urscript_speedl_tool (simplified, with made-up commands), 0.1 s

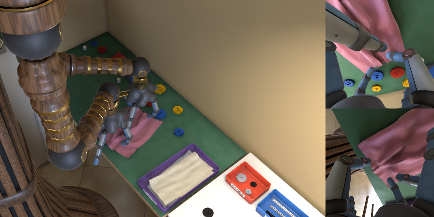R -168 1478 1122, 0 100 0, 92 0 -39, 75, tips 0 -47 179, 145 0 158, 0 47 179, -145 0 158. L -52 1478 1271, 2 100 4, -91 0 42, 55, tips 0 38 179, 146 0 157, 0 -37 179, -144 0 159. Base. Camera 2297, 2 75 66, 100 -3 0

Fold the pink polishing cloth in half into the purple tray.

right: speedl(in_tool([0.001, -0.004, -0.003, -0.03, 0.03, 0.08]), a=5)
right: rq_move(157)
right: set_thumb([0.000, 0.000, 0.000])
right: set_index([0.000, 0.000, 0.000])
right: set_middle([0.000, 0.000, 0.000])
right: set_ring([0.000, 0.000, 0.000])
left: speedl(in_tool([-0.005, 0.004, 0.003, 0.00, 0.00, 0.00]), a=5)
left: rq_move(183)
left: set_thumb([0.000, 0.000, 0.000])
left: set_index([0.000, 0.000, 0.000])
left: set_middle([0.000, 0.000, 0.000])
left: set_ring([0.000, 0.000, 0.000])
set_base([0.000, 0.000, 0.00])
